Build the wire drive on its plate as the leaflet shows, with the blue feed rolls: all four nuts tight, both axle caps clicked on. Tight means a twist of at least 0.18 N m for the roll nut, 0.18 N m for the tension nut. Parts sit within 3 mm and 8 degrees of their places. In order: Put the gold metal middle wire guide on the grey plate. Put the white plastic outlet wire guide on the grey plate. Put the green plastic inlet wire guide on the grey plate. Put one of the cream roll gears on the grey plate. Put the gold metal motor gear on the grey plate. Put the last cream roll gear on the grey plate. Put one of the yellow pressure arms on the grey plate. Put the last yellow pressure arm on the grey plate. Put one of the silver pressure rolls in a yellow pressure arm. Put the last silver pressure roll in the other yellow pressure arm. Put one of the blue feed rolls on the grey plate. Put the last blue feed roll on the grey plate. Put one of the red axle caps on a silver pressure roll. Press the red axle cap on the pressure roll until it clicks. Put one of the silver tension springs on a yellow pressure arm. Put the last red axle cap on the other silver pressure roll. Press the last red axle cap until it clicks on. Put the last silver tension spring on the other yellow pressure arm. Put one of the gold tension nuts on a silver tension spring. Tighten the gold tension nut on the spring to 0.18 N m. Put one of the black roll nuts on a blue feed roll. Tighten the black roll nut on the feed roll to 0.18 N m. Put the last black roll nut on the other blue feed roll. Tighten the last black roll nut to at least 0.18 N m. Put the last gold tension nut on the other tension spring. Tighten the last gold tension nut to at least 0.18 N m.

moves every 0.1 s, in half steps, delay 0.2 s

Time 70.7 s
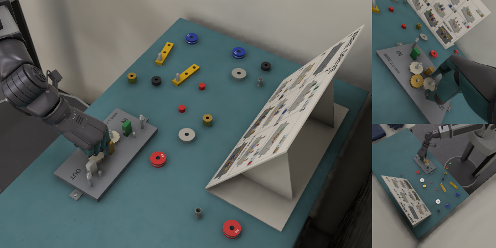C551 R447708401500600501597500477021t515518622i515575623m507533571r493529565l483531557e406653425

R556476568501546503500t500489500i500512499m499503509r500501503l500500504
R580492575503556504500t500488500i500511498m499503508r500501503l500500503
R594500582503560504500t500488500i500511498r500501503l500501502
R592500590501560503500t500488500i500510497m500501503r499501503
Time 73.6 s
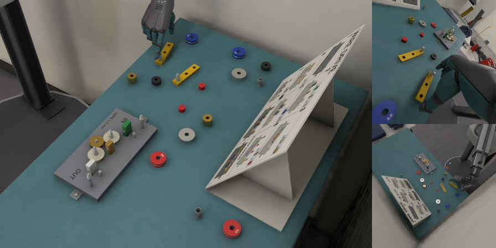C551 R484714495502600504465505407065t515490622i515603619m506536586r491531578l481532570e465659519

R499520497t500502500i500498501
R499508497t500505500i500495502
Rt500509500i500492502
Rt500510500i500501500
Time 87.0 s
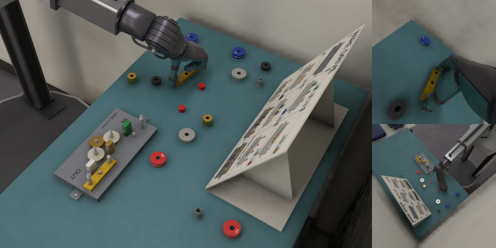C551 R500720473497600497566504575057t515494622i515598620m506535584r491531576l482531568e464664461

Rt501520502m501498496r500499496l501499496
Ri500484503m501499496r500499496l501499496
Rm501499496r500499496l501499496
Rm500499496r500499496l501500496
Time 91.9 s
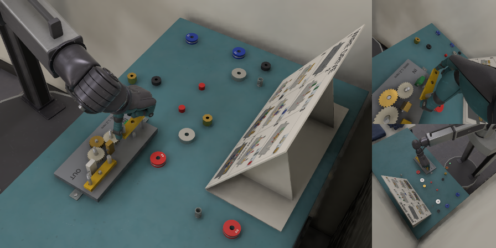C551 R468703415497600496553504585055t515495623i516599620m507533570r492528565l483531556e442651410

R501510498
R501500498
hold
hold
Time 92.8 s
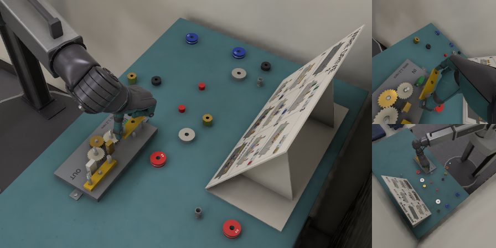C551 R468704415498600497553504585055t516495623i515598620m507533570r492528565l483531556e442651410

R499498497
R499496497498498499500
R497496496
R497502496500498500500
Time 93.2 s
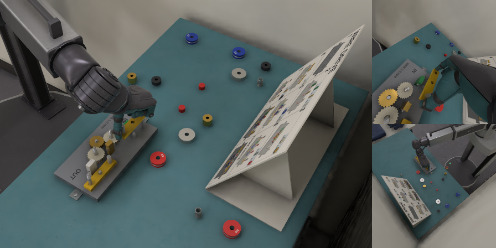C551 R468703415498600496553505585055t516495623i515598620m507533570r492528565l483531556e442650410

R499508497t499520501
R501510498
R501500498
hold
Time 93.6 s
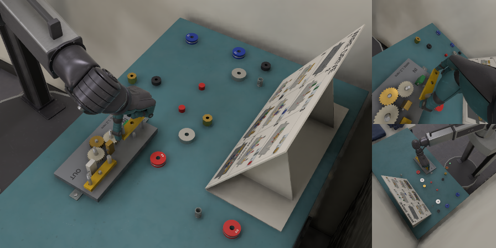C551 R468704415498600496552504585056t515494623i515598620m507533570r492528565l483531556e442651409

hold
hold
hold
hold
hold
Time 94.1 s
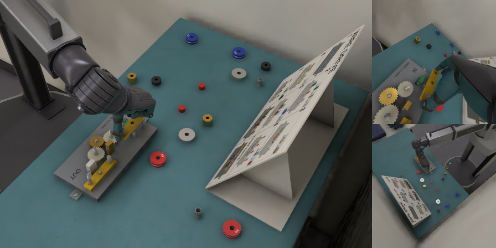C551 R468704415498600496552504585055t514495623i515598620m507533570r492528565l483531556e442651409

R500500500
R500498500
R502496501
R502498501500502500500
hold
R500502500
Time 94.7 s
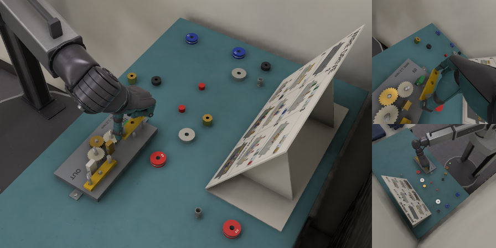C551 R468703415498600496553505585055t514495623i515597620m507533570r492528565l483531556e442650410

R500504500
R500508500
R500510500t501521501i501486502
R501510498
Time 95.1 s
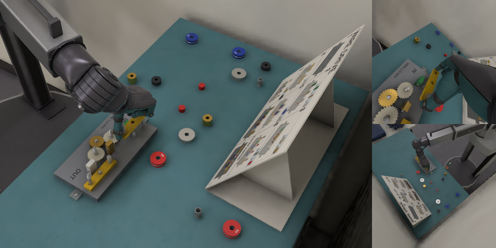C551 R468704415498600496553504585055t514495623i515597620m507533570r492528565l483531556e442651410

R501510498
R500512500
R500512500
R500512500
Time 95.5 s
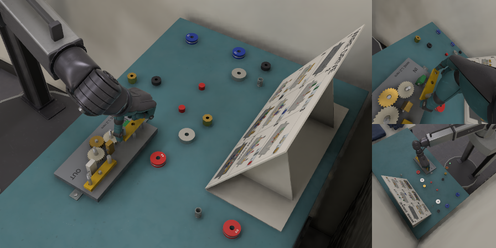C551 R468706415498600496553504585055t514495623i516598620m507533570r492528565l483531556e441653410

R500510500
R500512500
R501498498
hold
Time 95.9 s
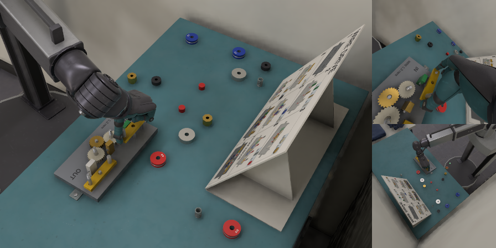C551 R468708415498600496553504585055t514495622i516598620m507533570r492528565l483531556e441655410

hold
hold
R500500500
hold
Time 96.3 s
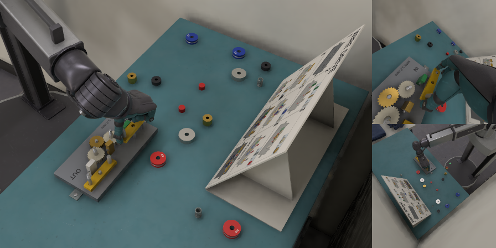C551 R468707415498600496553504585055t514495622i516598620m507533570r492528565l483531556e442654410

Rt502520502i499485503
hold
hold
R499502497
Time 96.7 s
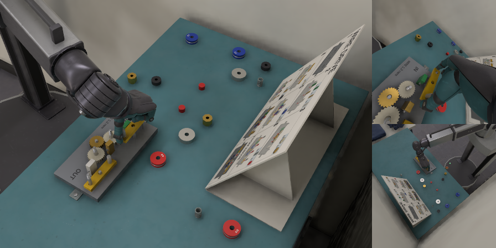C551 R468707415498600496553504585056t515495623i515599620m507533570r492528565l483531556e441654410

R499504497
R499506497
R500506500t500522501i501487502
R500508500
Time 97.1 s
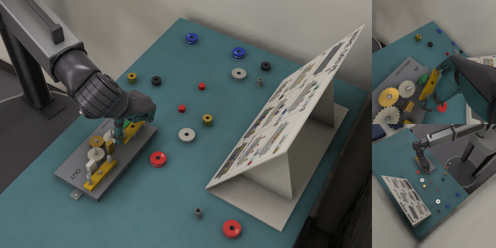C551 R468708415498600496553504585056t516494623i515598620m507533570r492528565l483531556e441655410

R501506498
R499508497
R499510497
R500510500
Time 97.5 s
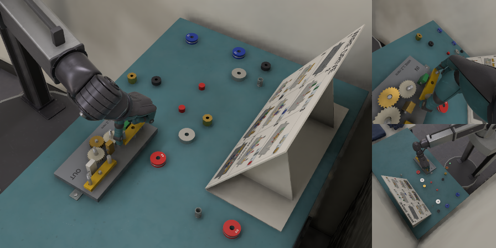C551 R468710415498600496553504585056t515494623i515598620m507533570r492528565l483531556e441656410

R500510500
R501510498
R501510498
R500510500
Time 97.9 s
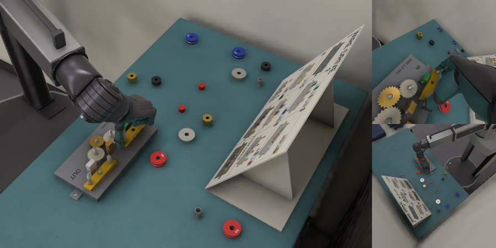C551 R468712415498600496553504585056t515494623i515598620m507533570r492528565l483531556e442658410

R498510499
R499510497
R499510497
R501510498t499521502
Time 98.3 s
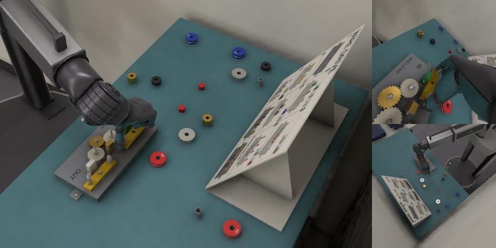C551 R468714415498600496553504585056t515494623i515598620m507533570r492528565l483531556e441660410

R501512498
R501512498
R499510497
R499500497t502522501
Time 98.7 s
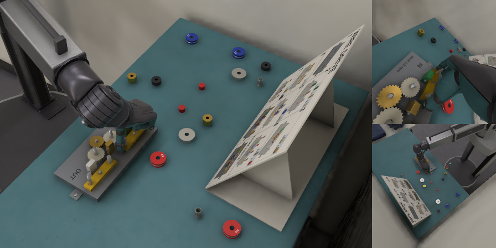C551 R468716415498600496553504585056t514494623i516598620m507533570r492528565l483531556e442661410

hold
hold
hold
hold
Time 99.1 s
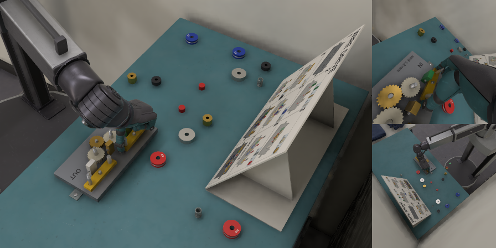C551 R468716415498600496553505585056t514495623i516599620m507533570r492528565l483531556e442661410

hold
R499500497502500501500t501512502i499492502
R499498497t500502500i500499500r500500499
Rt500499500i500501500r500501500l499500500
R501498498503500499500r499500500l500500499
Rt500499500r500500499l501500500
R500496500i499500500r500499500l501500500
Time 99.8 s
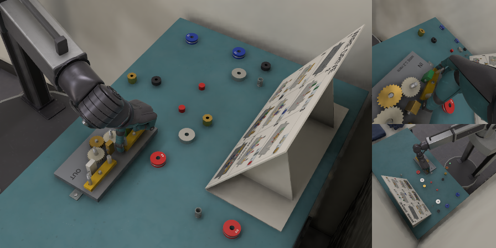C551 R468715415497600497553504585058t514493622i517601620m507533570r492529565l482531556e442661410

R498490499i500502499
R499478497t501500500i499500500m499504517r499503513l499501515
R501452498t501504500
R505430503t500507500i499500500
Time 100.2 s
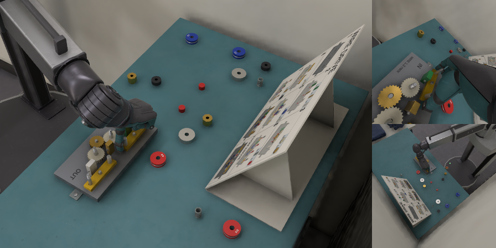C551 R468712415498600497553504585060t515493622i516602619m507534578r492529571l482531563e442659409

R517436514501502498500t500510500
R534456526503504499500t500510500
R555478545504506500500t500510500
R576492561504508497500t500510500
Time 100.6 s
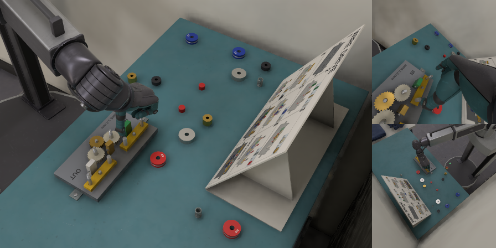C551 R472701418498600498554503584052t515502622i515602619m506537587r491532578l482532570e444649412

R593500575504510497500t500508499
R601500582504512497500t500497500i500497501
R603500585502512497500t500501500i500491503m500499497r500499497l501500498
R602500584502512497500t500495500i500498501m500499500r500499500l501501501
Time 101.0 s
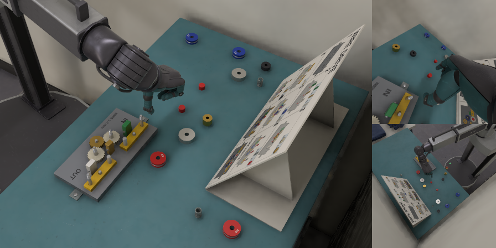C551 R490700433498600500560501580043t515511622i515601619m506537587r491532578l482532570e458648424

R602500584501512498500t500501500i500497501m500500501
R603502585501512498500t500504500i500497501r500500501
R603502585501510498500i500492502l500500501
R599502581499510497500t500499500i500490502
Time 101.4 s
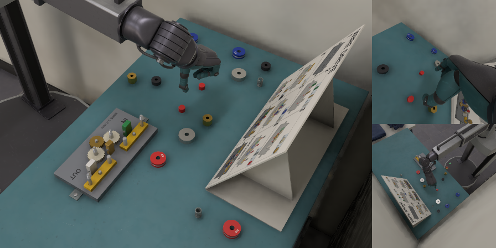C551 R514700453499600501567500574040t515511622i515595621m506536587r491531579l482532570e475649440

R590506573499510497500t500498500i500489502
R577514564501510498500i500495501
R560534548501508498500i500496500
R543552533t500501500i500497500
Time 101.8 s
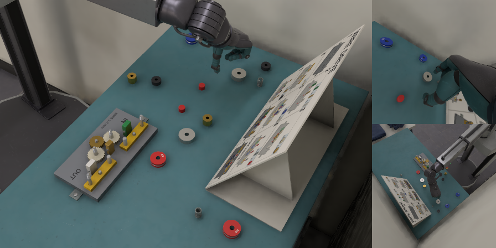C551 R533702468499600501572501570035t515510622i516584623m506536587r491531579l482532570e491650454

R524546518t500502500
R509526508501502498500t500503500
R502510501t500504499i500494500m500500499r500500498l501500500
Rt500510499i500488500m500498496r500499496l501499497
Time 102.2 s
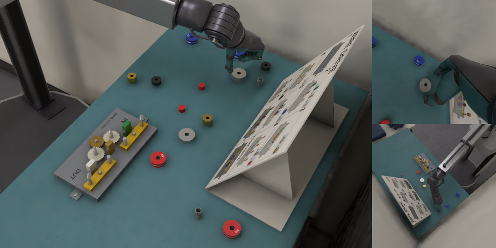C551 R537710472499600501573500569032t515512622i516581623m506536587r491531579l482532570e497657459

Rt500501500i499501500m500500499r500500499l500500501
Rm500500501
Rl500501502
hold
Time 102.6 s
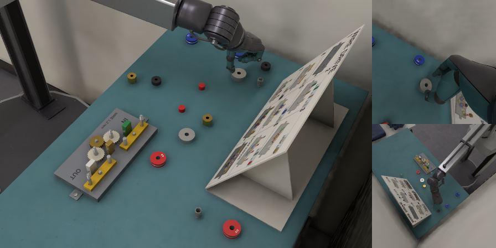C551 R537710472499600501573500568028t515515622i515580623m506536586r491531578l482532570e497658459

Ri500501500
R500502500
hold
R499502497
R499504497
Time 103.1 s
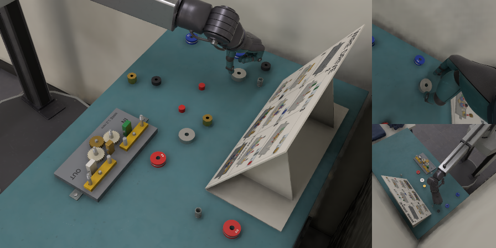C551 R537710472499600501573500568030t515514622i515582623m506536587r491531578l482532570e497658459

R498512499
R498522499
R499532497
R499534497t500503500i500499500
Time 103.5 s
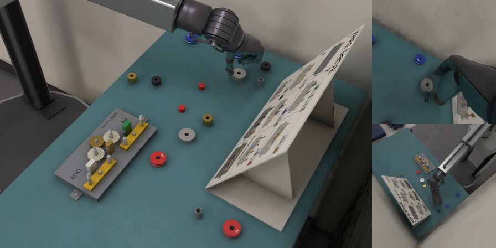C551 R537713472500600501573500569030t515514622i515582623m506536587r491531578l482532570e497660459

R498524499t500507500i500495500
R500512500t500510500i500492500
Rt500509500i500490500
R499500497i500491500
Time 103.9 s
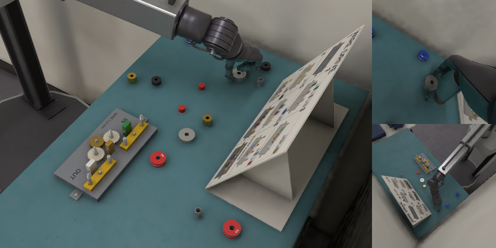C551 R537718473499600501573500568020t515521622i515576623m506536587r491531578l482532570e497665459

Rt500493500i500496500
Rt501499499i501491499m500500499r500500498l501500500
Rt501508497i502485498m500498496r500499496l501499497
Rt501516496i502481496l502499496
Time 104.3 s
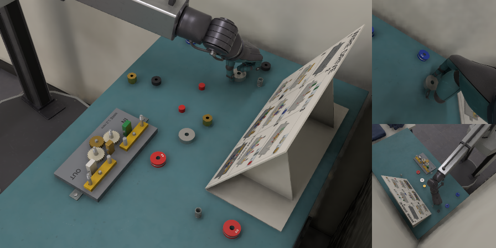C551 R537718472499600501573500568020t515518622i515571623m506536587r491531578l482532570e497665459

Rt501516496i502484497m500498496r500499496
Rt501519495i502481496m500498496r500499496l502500496
Rm500498496r500499496l501500496
Rm500499496r500499496
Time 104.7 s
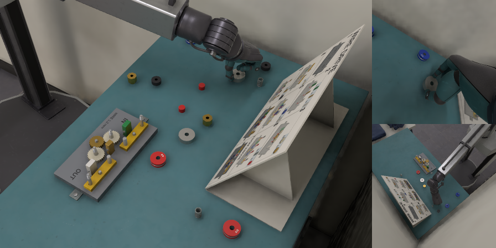C551 R537718472500600501573500568016t516519622i515568623m506534582r491530574l483531566e497665459

Rm500499496r500499496l501499496
R498498499m500499496r500499496l501500496
Rm500499496r500499496
Rm501499496r500499496l500500498
Ri503481496m501499496r500500496l500500498
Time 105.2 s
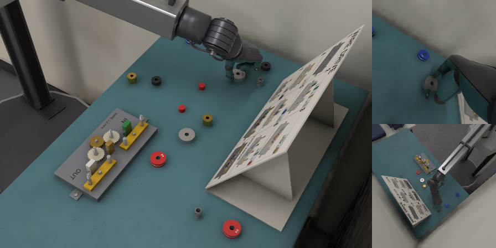C551 R537718472500600501573500568015t516520622i515568623m507532576r492529568l483531559e496665459

R499496497
R496488495m500500497r500500497
R488478489500502500500
R472450473500508500500r500500497
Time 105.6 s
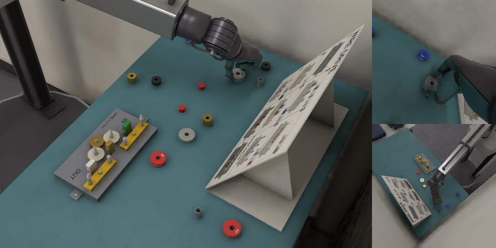C551 R537717472500600501573500568015t516519622i515568623m507531572r492528566l483531557e496664459

R453420453500514500500m500501498
R432414432500522500500
R417426419500526500500
R407454409500528500500
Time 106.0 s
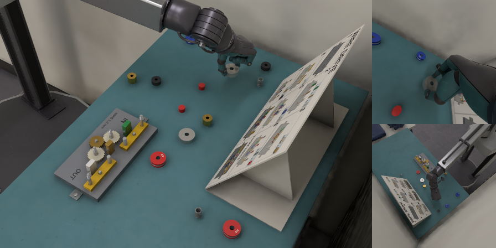C551 R525702461500600501581500559015t516519622i515568623m507532570r492528564l483531556e485652453

R402480404500530500500
R402494401500532500500
R402498401499530502500
R400500400499530502500
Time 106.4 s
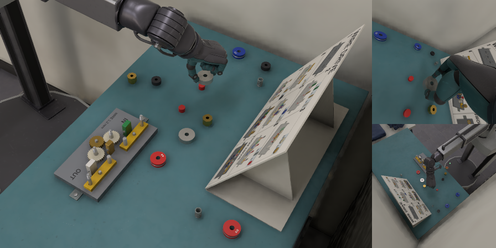C551 R505698442501600501592499540015t516519622i515568623m507533570r492528564l483531556e463647442

R400500400499532502500
R399500402499532502500
R401502403499530502500
R402502401500530500500
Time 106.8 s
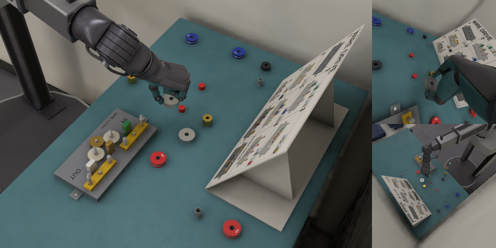C551 R484698422501600501598499518016t516519622i515568623m507533570r492528564l483531556e442647431

R403500402499530502500
R410500411499528502500
R422504422499524502500
R440518439499520502500
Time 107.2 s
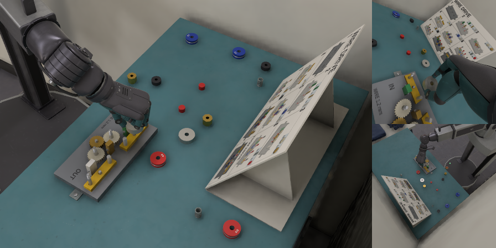C551 R467698405501600501600499500016t516519622i515568623m507533570r492528564l483531556e423647420

R456532455499514502500
R474532472499508502500t500518496
R487522486499504502500
R496512495
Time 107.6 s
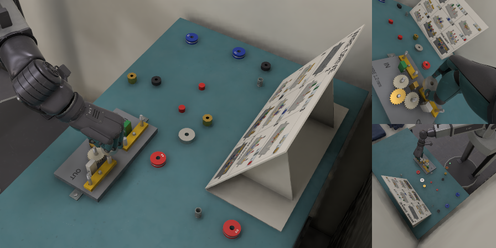C551 R457703395501600501599499489016t516519622i515568623m507533570r492528564l483531556e415651415

R499506497
R501502498
hold
hold
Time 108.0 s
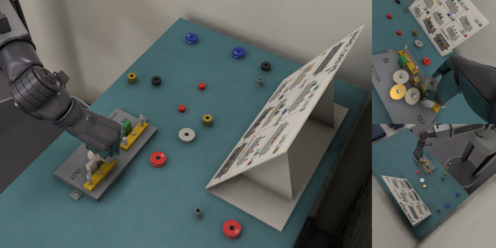C551 R456705394500600500599500488016t515519622i515567623m507533570r492528564l483531556e414652414

hold
hold
R502500501
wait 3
R501502498
R503504499
R503506499
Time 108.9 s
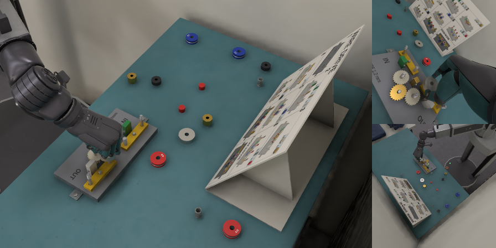C551 R456705395500600500599500488016t515519622i515567623m507533570r492528564l483531556e415652415

R501508498
R501510498
R501510498
R500510500
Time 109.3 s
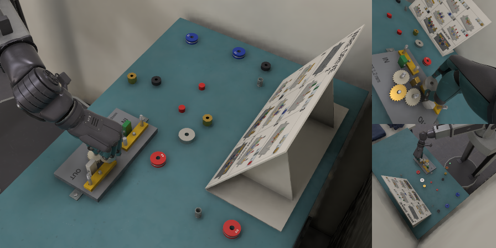C551 R457707394500600500599500488016t515519622i515567623m507533570r492528564l483531556e415654414

R500510500
R500510500
R501510498
R499510497
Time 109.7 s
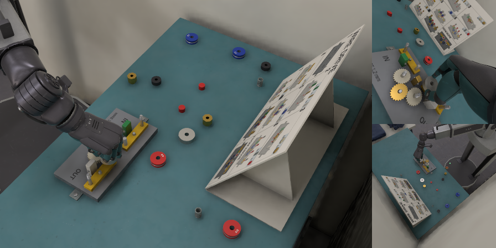C551 R457709395500600500599500488016t515519622i515567623m507533570r492528564l483531556e415656415

R499510497
R500510500
R500510500
R500510500
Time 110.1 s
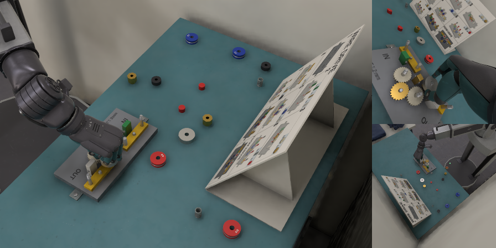C551 R456711394500600500599500488016t515519622i515567623m507533570r492528564l483531556e415658414

hold
hold
R501500498
hold
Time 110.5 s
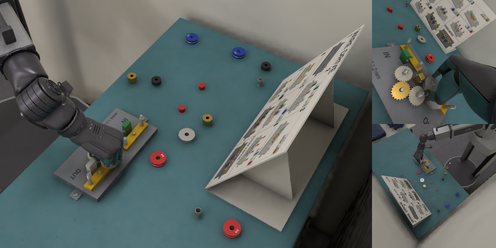C551 R457712394500600500599500488016t515519622i515567623m507533570r492528564l483531556e415659414

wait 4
Rt501512498i502489498r500500499
Rt500502500i500498500r500500499
R500498500t500499500i500501500r499500500l500500499
Rr499500500l500500499
Rt500499500i500501500r500500499l500500501
